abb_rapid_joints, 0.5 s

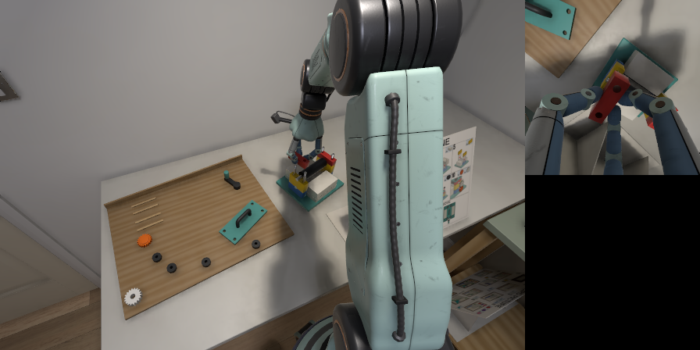R joints 37 26 97 10 53 43, 402 -287 176, 1 7 -100, 7 -100 -7, 18, tips 0 -22 147, 11 9 145, -11 9 145. Torso joints 273. Base. Head -39 48. Camera 33 160 722, 52 -42 -74, -63 -78 0
MoveAbsJ [36.7,25.7,96.9,10.2,53.2,43.1], vmax, fine, tool0;
g_MoveTo 17.9;
Set_thumb [0.0,-22.3,146.8];
Set_index [10.6,9.4,145.3];
Set_middle [-11.0,9.2,145.2];
Set_torso [273.4];
Set_base [0.0,0.0,0.0];
Set_head [-39.0,48.0];

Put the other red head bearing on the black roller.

MoveAbsJ [37.6,27.3,98.3,10.9,51.0,44.8], vmax, fine, tool0;
g_MoveTo 2.9;
Set_thumb [0.0,-13.2,143.1];
Set_index [7.0,4.2,143.0];
Set_middle [-7.4,4.3,142.9];
Set_base [-0.2,0.0,0.0];
Set_head [-38.8,48.0];
